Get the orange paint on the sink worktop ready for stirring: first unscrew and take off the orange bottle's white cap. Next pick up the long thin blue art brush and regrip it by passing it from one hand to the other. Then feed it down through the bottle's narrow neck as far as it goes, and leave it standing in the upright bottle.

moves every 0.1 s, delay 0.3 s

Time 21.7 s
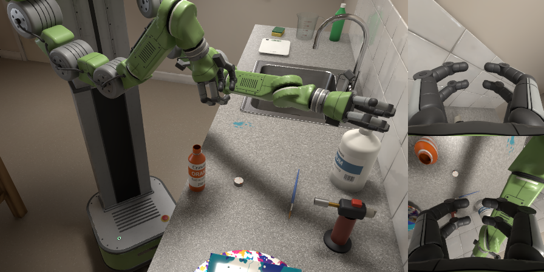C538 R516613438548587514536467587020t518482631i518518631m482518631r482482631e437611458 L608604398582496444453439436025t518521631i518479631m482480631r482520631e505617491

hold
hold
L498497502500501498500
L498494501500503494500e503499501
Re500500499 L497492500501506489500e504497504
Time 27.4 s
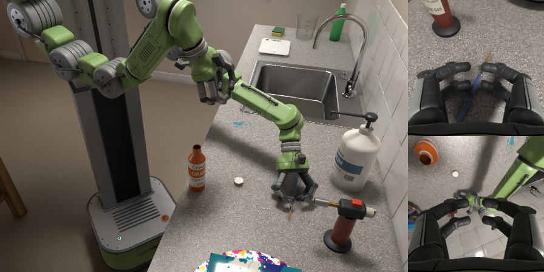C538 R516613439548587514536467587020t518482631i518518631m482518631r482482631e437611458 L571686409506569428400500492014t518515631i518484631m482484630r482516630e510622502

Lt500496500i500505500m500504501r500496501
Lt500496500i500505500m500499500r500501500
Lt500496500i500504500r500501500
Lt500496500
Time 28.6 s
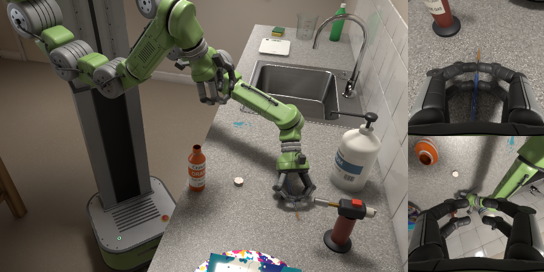C538 R516613439548587514536467587020t518482631i518518631m482518631r482482631e437611458 L571686409506569428400500492000t518508630i518495630m482490630r482511630e510622502

L498496502
L498491503
L498485504
L498480505
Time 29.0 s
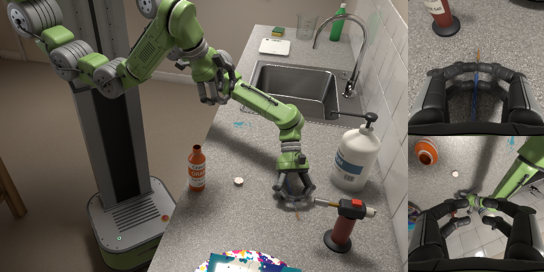C538 R516613438548587514536467587020t518482631i518518631m482518631r482482631e437611458 L571686409506570428400500492000t518508630i518495630m482490630r482510630e510622502

L497479507
L497480507
L498483506
L498489504
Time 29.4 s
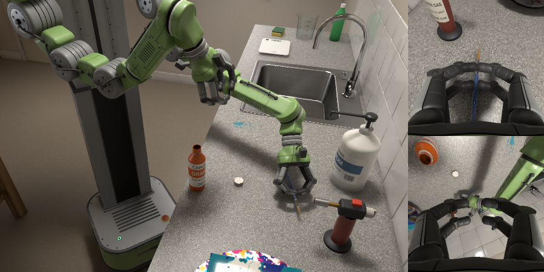C538 R516613438548587514536467587020t518482631i518518631m482518631r482482631e437611458 L571680410506569428400500492000t518508630i518495630m482490630r482510630e508621504

L498494502
hold
hold
hold
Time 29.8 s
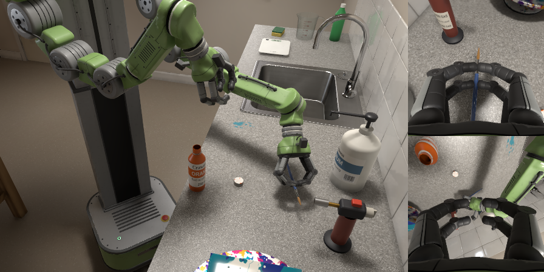C538 R516613438547587514536467587020t518482631i518518631m482518631r482482631e437611458 L570674412506569428400500492000t518508630i518495630m482490630r482510630e506621506

R498497500499499500500 L495497502501504497500
R498496500498497500500 L492495504501509494500t500499499i500502499
R497493499496494500500 L486493507501516488500
R497490497494492500500 L480492511502524482500
R496488496493490501500 L475489514502530478500
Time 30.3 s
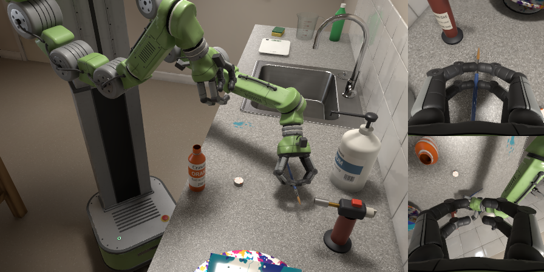C538 R516613438547587513536467587020t518482631i518518631m482518631r482482631e437611458 L570674413505570429400502494000t518508630i518495630m482490630r482510630e506621506

R494487497493488501500 L473488516501534475500
R493487498493487501500 L472488517499536473500
R492487498492487501500 L472487517498536473500
R490487499492488501500 L472487517496536474500
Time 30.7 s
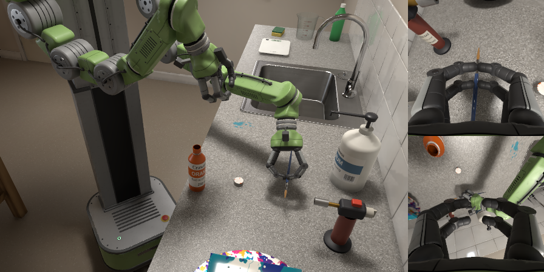C538 R516609437545588512525474593020t518482631i518518631m482518631r482482631e438606458 L562670417499571430407526527000t518508630i518495630m482490630r482510630e502624510

R489489500493488501500 L472487516495536473500
R489490500493488501500 L471487515494536473500
R489492500494490501500 L470486515493535473500
R491494501496493501500 L469485514492535473500
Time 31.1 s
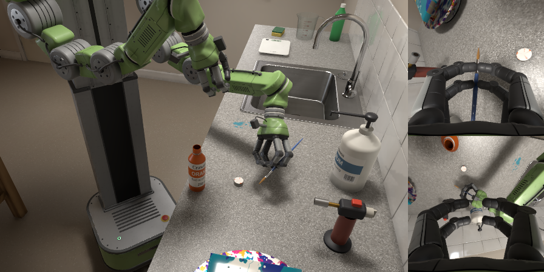C538 R513604436541590510506486599020t518482631i518518631m482518631r482482631e436598458 L550665424491571430451558565000t518508630i518495630m482490630r482510630e495630516

R494496501498495501500 L468485513492535473500t500498499i500503498
R496497501 L468485512492535473500
L468485511492535473500
L468484510491534472500i500503499
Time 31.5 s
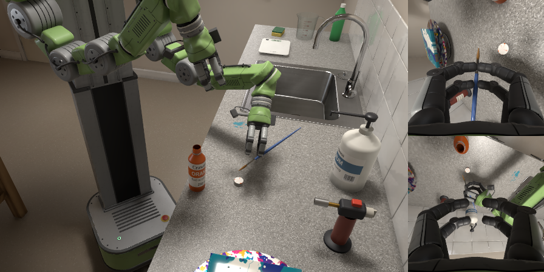C538 R509601435539592509491494599020t518482631i518518631m482518631r482482631e433593460 L537659430484570430516572568000t518508630i518495630m482490630r482510630e488634521

L467484510491534472500i500502499
L468484510492534472500
L469484509493533473500
L473486507495529476500
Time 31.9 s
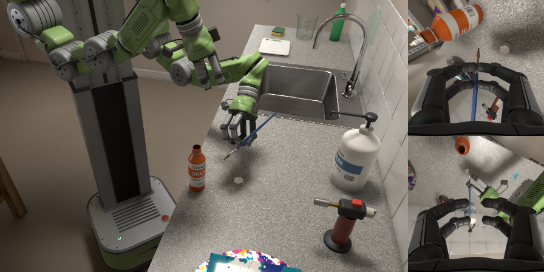C538 R509600435538592509489495599020t518482631i518518631m482518631r482482631e433592460 L524653435478569431573559536000t518508630i518495630m482490630r482510630e482637525

L479489505496524481500
L486492503497516488500
L492495502499508493500
hold
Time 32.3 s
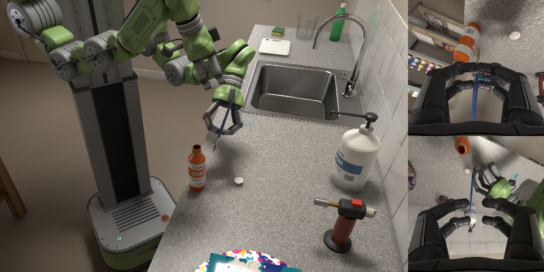C538 R509600436538592509489495599020t518482631i518518631m482518631r482482631e433592460 L511646439475572436596525490000t518508630i518495630m482490630r482510630e478638526

L498499501500501500500
hold
hold
Lt500499500
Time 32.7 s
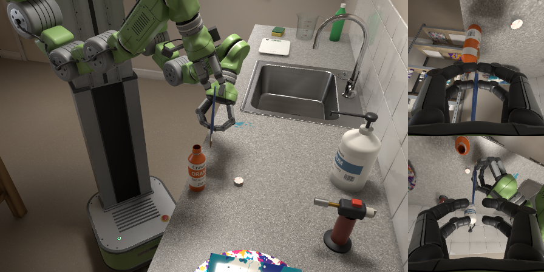C538 R509600435538592509489495599020t518482631i518518631m482518631r482482631e433592460 L508644440475574438596512475000t518508630i518495630m482490630r482510630e477638526

Lt500499500
L499500500t500499499
hold
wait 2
R499502500 Le499496502
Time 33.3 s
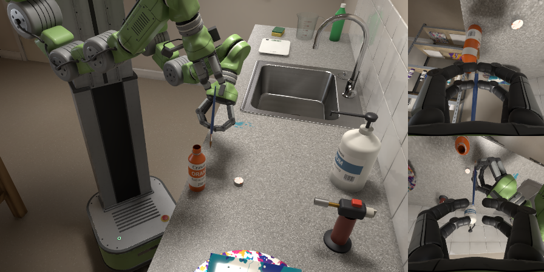C538 R509600435538592509489495599020t518482631i518518631m482518631r482482631e433592460 L508644440474574438596512474000t518508631i518495630m482490630r482510630e477638526

R500506499500502499500
R501511499501503499500e499508500
R502514500502503499500e497507501
R504516500501503499500e498508501
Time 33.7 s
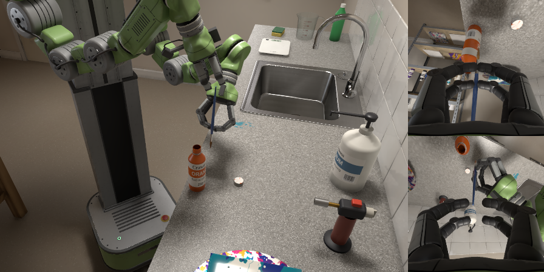C538 R509601435538592509490495599020t518482631i518518631m482518631r482482631e433592460 L508644440474574438596512474000t518508630i518495630m482490630r482510630e477637526

R504517500501503500500
R504514501
R504511501t500504500i500497500m500497500r500503500
R502508501t500506500i500495500m500495500r500505500
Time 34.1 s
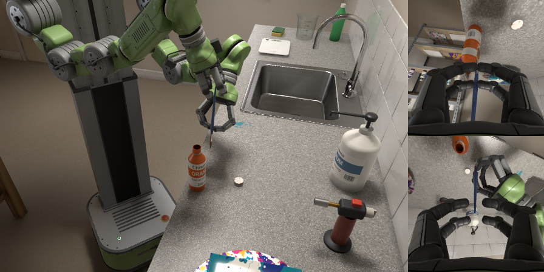C538 R511608435539592509494493600020t518482631i518518631m482518631r482482631e432596461 L508645440474574438596512474000t518508630i518495630m482490630r482510630e477637526

R500504502i500495500m500495500r500505500
R499502501t500504500i500495500m500495500r500505500
Rt500503500i500495500m500495500r500505500
R498499501t500503500i500495500m500495500r500505500
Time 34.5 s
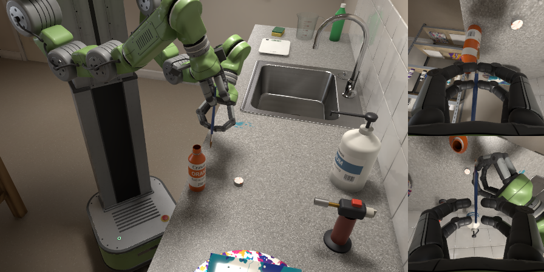C538 R513613435539592509495492600013t518486631i518515631m482515631r482485631e433599461 L508645440474574438596512474000t518508630i518495630m482490630r482510630e477637526

Rt500503500i500495500m500495500r500505500
Rt500504500i500495500m500495500r500505500
Rt500501500i500498500m500495500r500504500
Rt500501498i500496497m500497497r500503497
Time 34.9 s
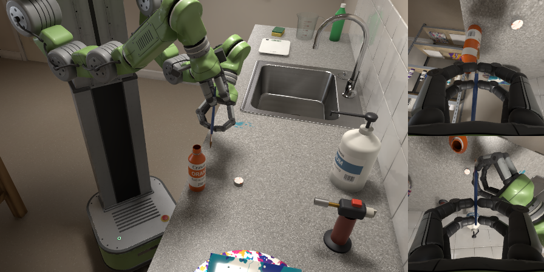C538 R513613435539592509495492600003t518490631i518509631m482510631r482491631e433600461 L508645440474574438596512474000t518508630i518495630m482490630r482510630e477637526

Rt500504496i500492494m500493495r500507495
Rt500506495i500489492m500490492r500510492 Lt500498500i500503499
Lt500498500
Rt500506497i500490495m500492495r500508495 Lt500498499
Rt500503498i500494497m500495498r500505498
Li500502499
Lt500502499i500498499m500500499r500499499
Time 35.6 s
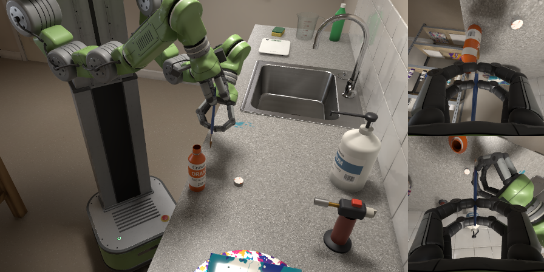C538 R513613435539592509495492600000t519491630i518507631m482506630r482494630e433600461 L508645440474574438596512474000t518508631i518495630m482490630r482510631e477637526

Lt500508501i500491500m500495500r500505500
Lt500511500i500486500m500491500r500508500
Lm500491501r500508500
Lm500495500
Lt500501500m500498500
hold
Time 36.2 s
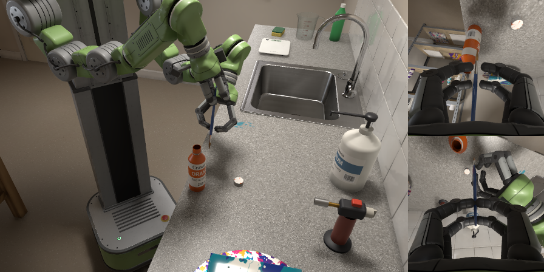C538 R513613435539592509495492600000t519491630i518507631m482506630r482494630e433600461 L508645440474574438596512474015t518517631i518486630m482484630r482516630e477637526

hold
L500495504
L501490508t500502500i500498500m500497500r500502500
L504483514t500504500i500496500m500496500r500504500
R498498500499500499500 L507477520
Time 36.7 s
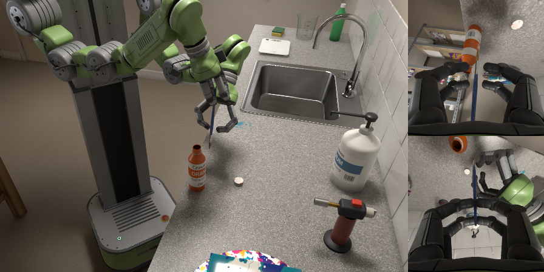C538 R513613435539592509495492600000t519491630i518507631m482506630r482494630e433600461 L508645440474574438596512474022t518519631i518481630m482481630r482519630e477637526

R499495499 L507476520
R500491498498502498500 L505479517
R498484495497506496500 L503487511
R496477492496510495500 L500493505
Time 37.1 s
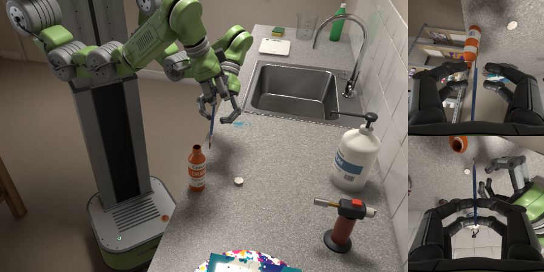C538 R513613435540591508495493600000t519491630i518507631m482506630r482494630e433600461 L510638446474574438596512474028t518522630i518478630m482478630r482522631e477633528

R490474488496515496500 L499497502
R484474486496520497500
R478479486498523500500t500504498
R476485488500523502500t500505498i500492495m500493496r500507496e489487506 Le501501499
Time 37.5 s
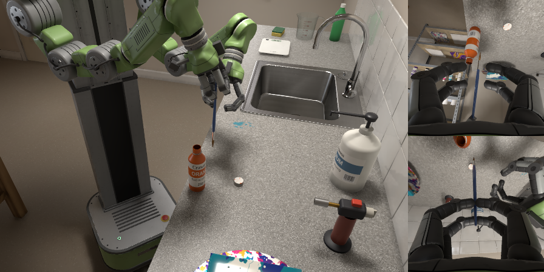C538 R514607432544590501503497600000t519491630i518507631m482506630r482494630e433599461 L512632451474574438596512474030t518523630i518477631m482477630r482523631e478629529

R479492491500519503500t500505497i500491494m500492495r500508495
R484498495500513503500t500506497i500490494m500491495r500509495
R490501498500507502500t500504498i500493496m500495497r500505497
R495500499500503501500t500503498i500494496
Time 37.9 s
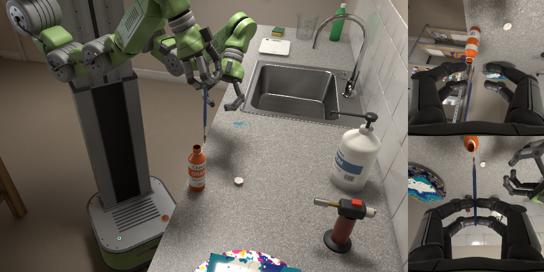C538 R505598426543589484535500594000t519491630i518507631m482506630r482494630e429595463 L512632451474574438596512474030t518523630i518477631m482477630r482523631e479629529

hold
hold
hold
R497500501500501499500
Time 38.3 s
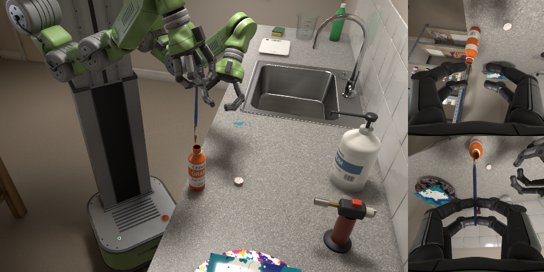C538 R501597424538590479547501588000t519491630i518507631m482506630r482494630e428593465 L512632451474574438596512474030t518523630i518477631m482477630r482523631e479629529

R496503501501502499500
R496507502501502498500e493505503 Le501501499
R496510502501503497500
R497514501
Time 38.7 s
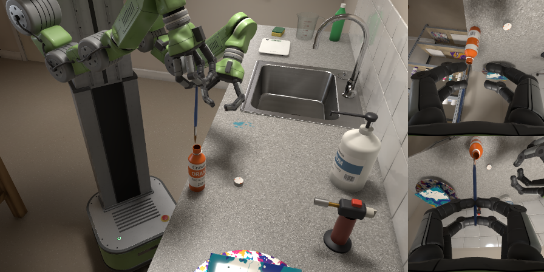C538 R501598424538590478548501588000t519491630i518507631m482506630r482494630e428594465 L512632451474574438596512474030t518523630i518477631m482477630r482523631e479629529

R497517501500501499500
R498520501
R498524501
R498528501
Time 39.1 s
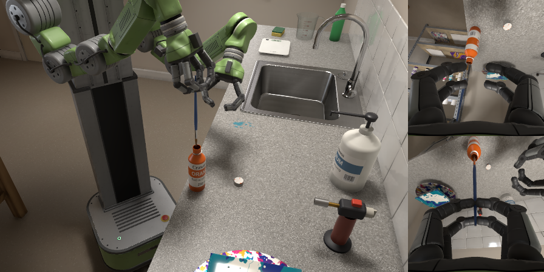C538 R500602424540589478551498586000t519491630i518507631m482506630r482494630e425598466 L512632451474574438596512474030t518523630i518477631m482477630r482523631e479629529

R498532500
R498534500
R498535501
R499534501
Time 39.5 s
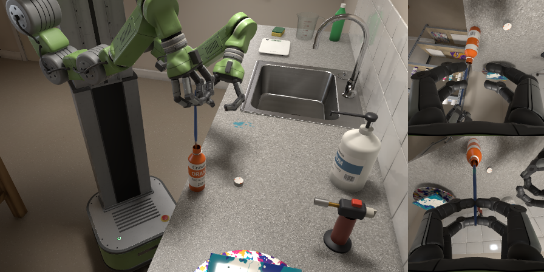C538 R500613424540589478551498586000t519491630i518507631m482506630r482494630e423606467 L512632451474574438596512474030t518523630i518477631m482477630r482523631e479629529

R499533501
R498529501
R498524500
R498517500
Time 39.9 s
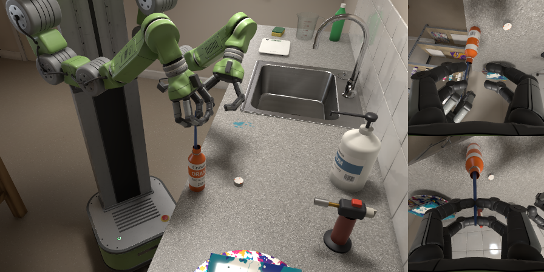C538 R500629424540589478551498586000t519491630i518507631m482506630r482494630e420617469 L512632451474574438596512474030t518523630i518477631m482477630r482523631e479629529

R498511501
R498506501
R499504500
hold
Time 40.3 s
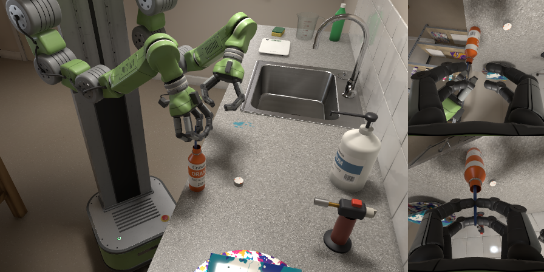C538 R500640424540589478551498586000t519491630i518507631m482506630r482494630e417623470 L512632451474574438596512474030t518523630i518477631m482477630r482523631e479629529

hold
R498500501
hold
Rt500503499i500496498m500496498r500504498
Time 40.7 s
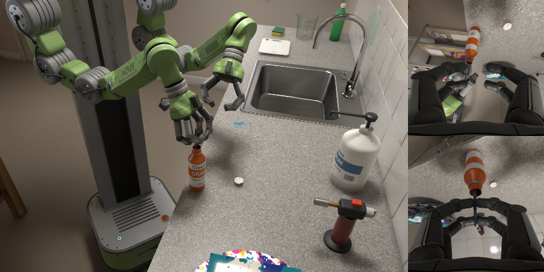C538 R500642424540589478551498586000t519491630i518507630m482506630r482494630e416624471 L512632451474574438596512474030t518523630i518477631m482477630r482523631e479629529

Rt500501499i500498499m500499499r500501499
Rt500499500i500501500m500501500r500499500
Rt500498500m500501500r500499500
Rt500497500i500503500m500502500r500498500
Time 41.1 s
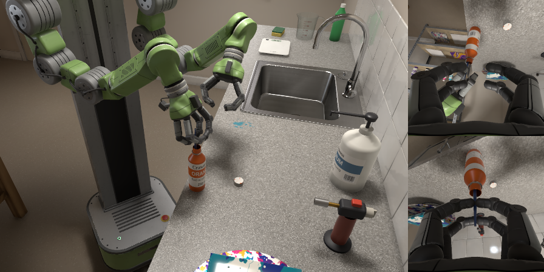C538 R500642424540589478551498586000t519491630i518507630m482506630r482494630e416624471 L512632451474574438596512474030t518523630i518477631m482477630r482523631e479629529

Rt500492500i500509500m500508500r500491500
Rt500488500i500514500m500514500r500486500
Ri500513500m500513500r500486500
hold
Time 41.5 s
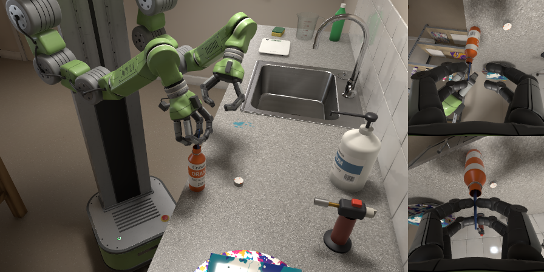C538 R500642424540589478551498586003t519489630i518508630m482508630r482493630e416625471 L512632451474574438596512474030t518523630i518477631m482477630r482523631e479629529

Rt500498501m500504500
Rt500499500
hold
hold
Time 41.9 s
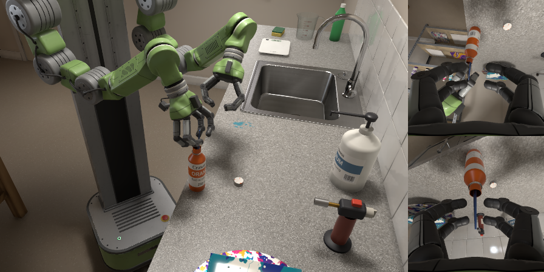C538 R500642424540589478551498586028t519478630i518521630m482521630r482479630e416625471 L512632451474574438596512474030t518523630i518477631m482477630r482523631e479629529

R497495501
R495490502t500498500i500503500m500503500r500498500
R492483504t500492501i500508500m500508500r500492500e502498499
R489475506m500508500e502494499
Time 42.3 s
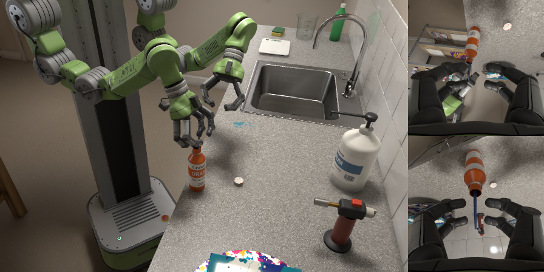C538 R500642424540589478551498586030t519477630i518523630m482523630r482477630e416625471 L512632451474574438596512474030t518523630i518477631m482477630r482523631e479629529

R487469507
R486466508
R486467508t500500499 L498499501
R487469507
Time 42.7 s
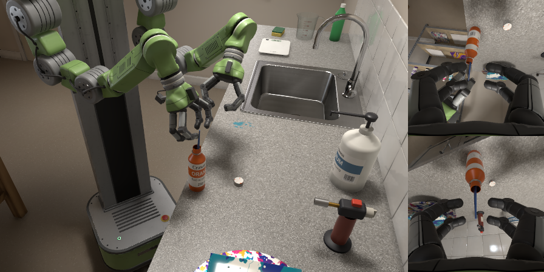C538 R497635426540589478551498586042t519471631i518529630m482529631r482471630e416623471 L512632451474574438596512474030t518523630i518477631m482477630r482523631e479630529

R489475505
R492482504
R495491502
R498496501
